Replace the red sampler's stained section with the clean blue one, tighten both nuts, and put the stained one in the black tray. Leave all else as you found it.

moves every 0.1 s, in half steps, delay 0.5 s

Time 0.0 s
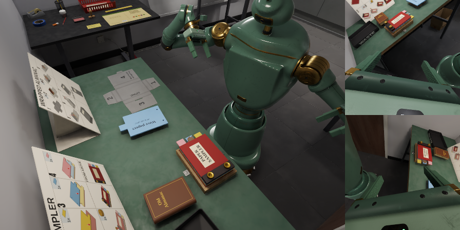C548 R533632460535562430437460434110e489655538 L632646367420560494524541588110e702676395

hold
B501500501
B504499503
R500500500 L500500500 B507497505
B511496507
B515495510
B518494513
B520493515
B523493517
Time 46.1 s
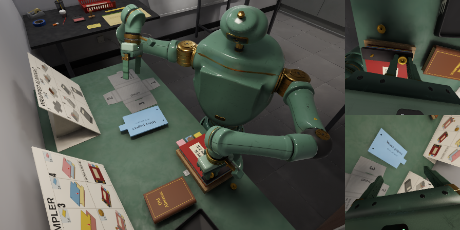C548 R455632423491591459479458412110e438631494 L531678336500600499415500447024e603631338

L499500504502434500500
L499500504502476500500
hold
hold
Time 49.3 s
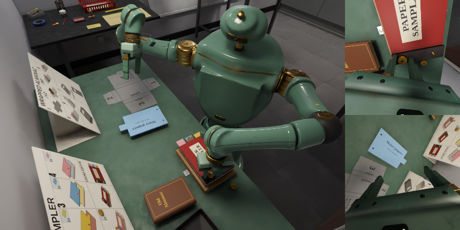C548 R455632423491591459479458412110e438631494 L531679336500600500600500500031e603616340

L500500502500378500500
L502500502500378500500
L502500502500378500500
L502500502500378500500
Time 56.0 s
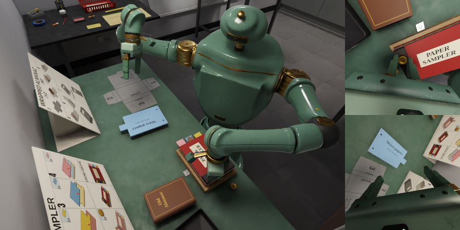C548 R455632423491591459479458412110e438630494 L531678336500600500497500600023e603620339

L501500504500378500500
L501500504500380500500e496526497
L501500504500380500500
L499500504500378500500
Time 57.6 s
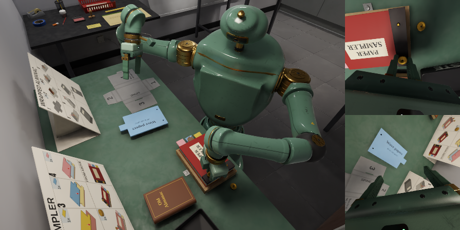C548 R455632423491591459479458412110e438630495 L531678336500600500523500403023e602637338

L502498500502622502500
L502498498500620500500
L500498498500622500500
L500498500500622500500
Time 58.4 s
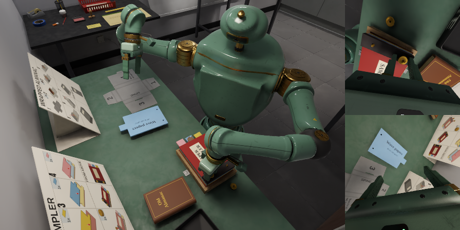C548 R455632423491591459479458412110e438630495 L531678336500600500422500438031e603632338

L500498500500620500500
L502500500500620500500
L502498500500622500500
L500498500500622500500
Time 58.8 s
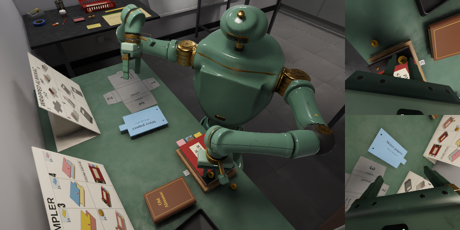C548 R455632423491591459479458412110e438630494 L531678336500600500403500523031e604627338

L500498502500622500500
L500500502500620500500
L500498500500620500500
L502498500502622500500
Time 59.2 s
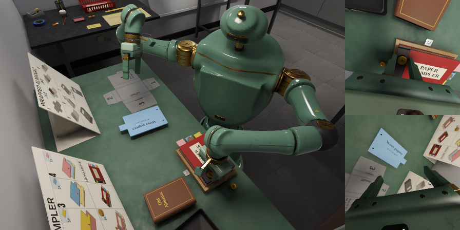C548 R455632423491591459479458412110e438630494 L531679336500600500447500585031e604623339

L500498500502622500500
L502500500500622500500
L500500502500622500500
L500498500500622500500
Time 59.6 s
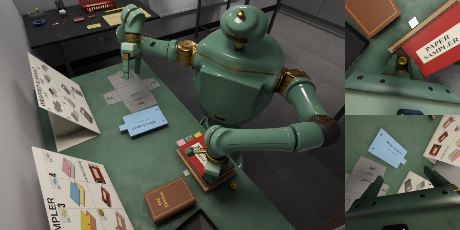C548 R455632423491591459479458412110e438630494 L531678337500600500533500594031e603619340

L500498500500604500482
L502498500500522500500
L502498502500432500500e503512496
L502498502500388500500
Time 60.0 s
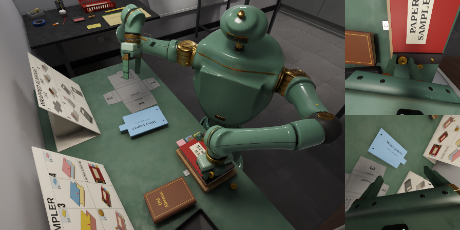C548 R455632423491591459479458412110e438630494 L531679336500600500594500533031e603616340

L502498502500378500500
L500498502500378500500
L500498502500378500500
L500498502500378500500
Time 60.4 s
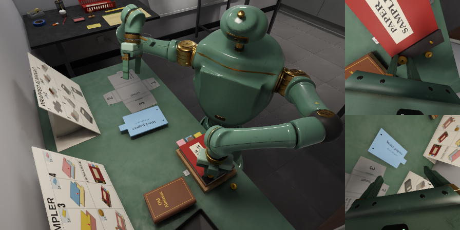C548 R455632423491591459479458412110e438630494 L531679336500600500598500482023e603615341

L502498502500378500500
L502498502500378500500
L502498502500378500500
L500498502500378500500
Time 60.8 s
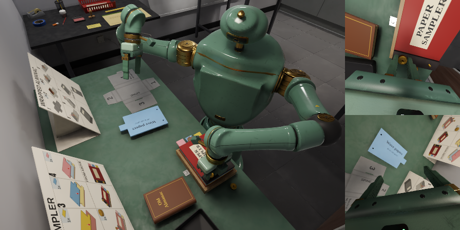C548 R455632423491591459479458412110e438630494 L531679336500600500577500564023e603618340

L500500502500378500500
L502500502500378500500e499522496
L502500502500378500500
L502500502500380500500
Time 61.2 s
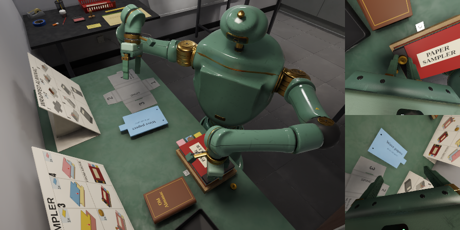C548 R455632423491591459479458412110e438630494 L531678336500600500497500600023e603620339

L502500502500380500500
L502500502500378500500
L502500502500378498500
L502500502500378498500e496528499
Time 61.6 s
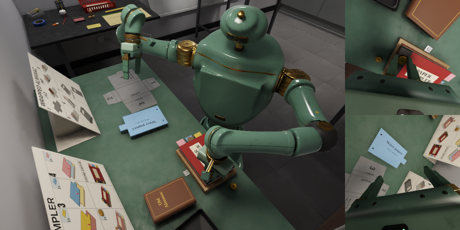C548 R455632423491591459479458412110e438630494 L531678336500600500427500569023e604624339

L502500502500378500500
L500500502500378500500
L500500502500378500500
L499500504500378500500
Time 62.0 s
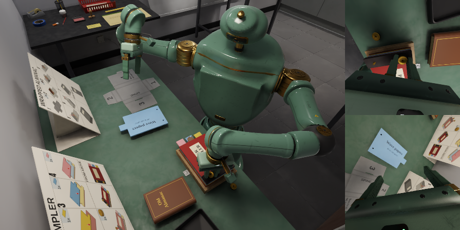C548 R455632423491591459479458412110e438630494 L531678336500600500403499476023e604628338

L501500504500388500500
L501500504500430500500
L501500504500474500500
hold
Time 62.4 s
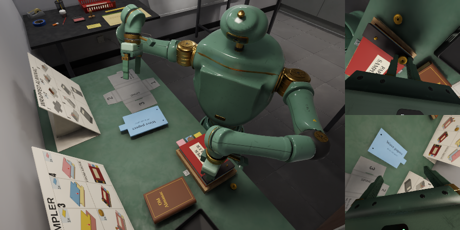C548 R455632423491591459479458412110e438630495 L531678336500600500449500414023e603633338

hold
L502498502500500500500
hold
hold
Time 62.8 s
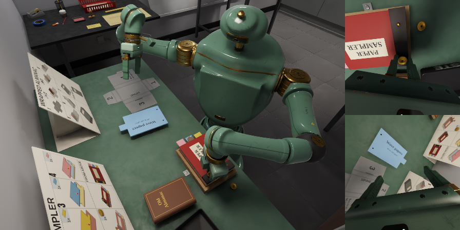C548 R455632423491591459479458412110e438630495 L531678336500600500522500403023e602637338

hold
L502500502500552500510
L499500504500602500508
L500498502500622500500
L500498500500622500500
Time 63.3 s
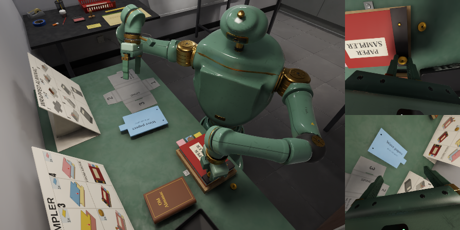C548 R455632423491591459479458412110e438630495 L531678336500600500524500403023e602638338

L500498498500622500500
L502498500500622500500
L502498502502620500500
L500498500500620500500
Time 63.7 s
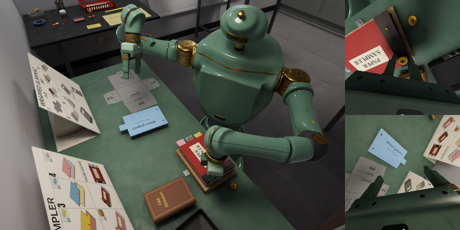C548 R455632423491591459479458412110e438630495 L531678337500600500477500403031e603635338

L500498500500622502500
L500498500500622500500
L502498500500620500500
L500498500500620500500
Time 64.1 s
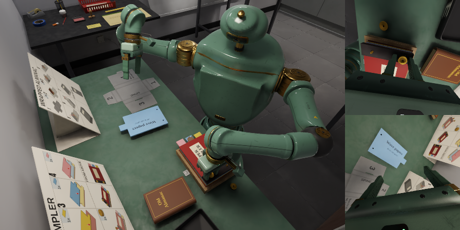C548 R455632423491591459479458412110e438630495 L531678337500600500409500458031e603630338

L500498500500622502500
L500498502500622500500
L502498502500622500500
L500498500500622500500
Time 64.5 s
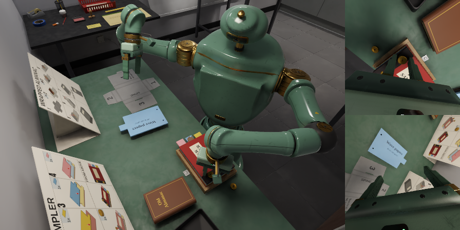C548 R455632423491591459479458412110e438630495 L531678336500600500410500544031e603625338

L502498500500622500500
L502498500500620500500
L500498500500622500500
L500500500500622500500
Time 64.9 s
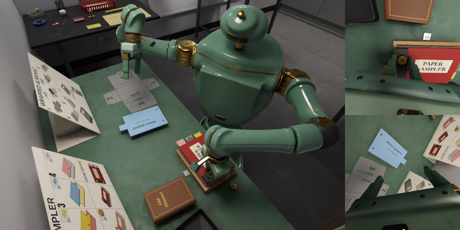C548 R455632423491591459479458412110e438630495 L531678337500600500478500597031e603621339

L500500502500620500500
L502498500500620500500
L500498500500622500500
L500498500500606500482
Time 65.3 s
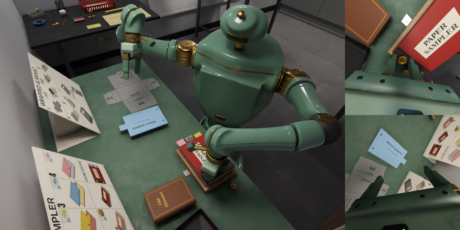C548 R455632423491591459479458412110e438630495 L531678336500600500553500585031e603618340

L500498502500522498500
L502498502500432500500e501512496
L502498502500388500500
L502498502500378500500
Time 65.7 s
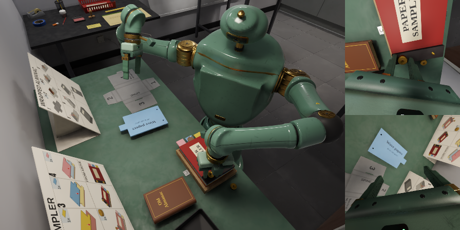C548 R455632423491591459479458412110e438630495 L531678336500600500600500500031e603615341

L500498502500378500500
L500498502500378500500
L500498502500378500500
L502498502500378500500
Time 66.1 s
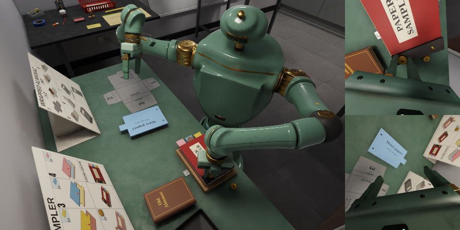C548 R455632423491591459479458412110e438630494 L531678336500600500600500503023e603615341

L502498502500378500500
L502498502500378500500
L502498502500380500500
L502498502500380500500
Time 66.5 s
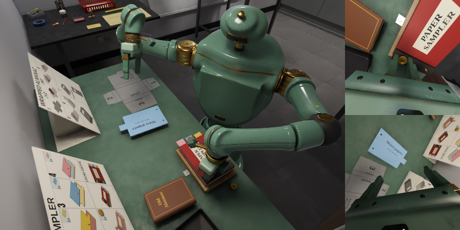C548 R455632423491591459479458412110e438630494 L531678336500600500560500580023e603618340

L500498502500378500500
L500498502500378500500e503526496
L500498502500378500500
L502498502500378500500
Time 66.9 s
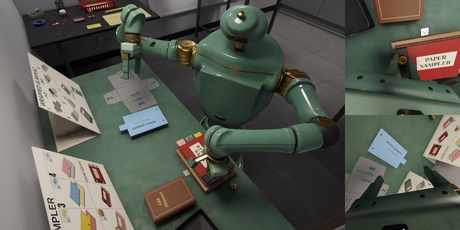C548 R455632423491591459479458412110e438630494 L531678336500600500475500597023e603620339

L502498502500378500500
L502498502500380500500
L500498502500378500500
L500498502500378500500
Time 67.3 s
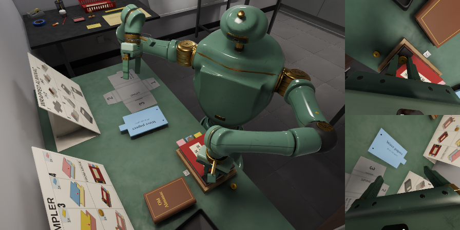C548 R455632423491591459479458412110e438630494 L531678336500600500409500541023e603624339

L500500502500378500500
L502500502500378500500
L502500502500380500500
L501500504500388500500
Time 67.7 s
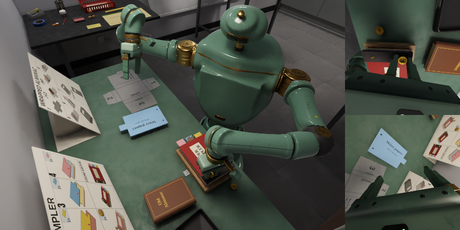C548 R455632423491591459479458412110e438630495 L531678336500600500411500455023e604629338

L499500504500428500500
hold
hold
L500500502500500500500
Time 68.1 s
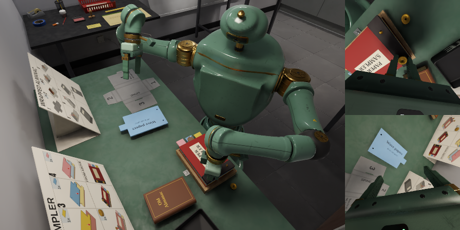C548 R455632423491591459479458412110e438630495 L531678336500600500480500402023e603633338

hold
hold
L500500502500544500510
L500500502500586500508
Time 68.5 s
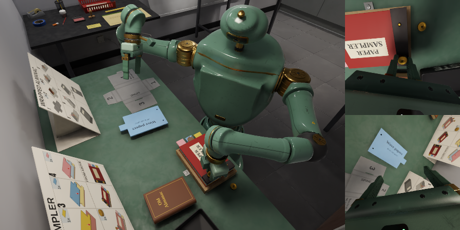C548 R455632423491591459479458412110e438630495 L531678336500600500523500403023e603636338

L502500502500602500500
L502498500500602500500
L502498500500602500500
L500498500500602500500
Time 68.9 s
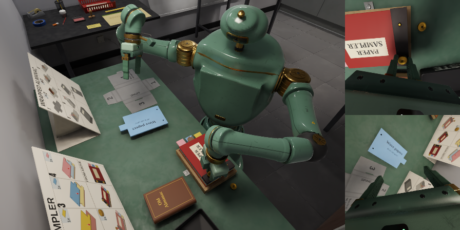C548 R455632423491591459479458412110e438630495 L531678336500600499520500402023e603636338

L500498500500602500500
L500498500500602500500e502490500
L502498500500602500500
L500498500500602500500
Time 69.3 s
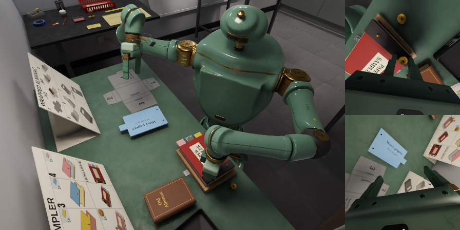C548 R455632423491591459479458412110e438630495 L531678337500600500449500414031e603632338

L500498500500602500500
L500498502500588500482
L502498500500518500500
L502500500500444500500
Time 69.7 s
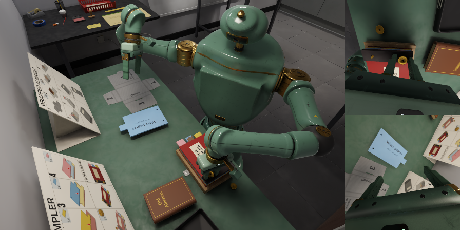C548 R455632423491591459479458412110e438630494 L531678337500600500407500463031e603628338

L502500500500404500500
L500500502500396500500
L500500502500398500500
L502500502500398500500
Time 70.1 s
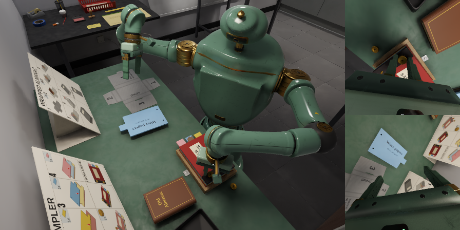C548 R455632423491591459479458412110e438630494 L531678336500600500407500536024e603625338

L502500502500398500500
L502500502500398500500
L502500502500398500500
L502500502500398500500
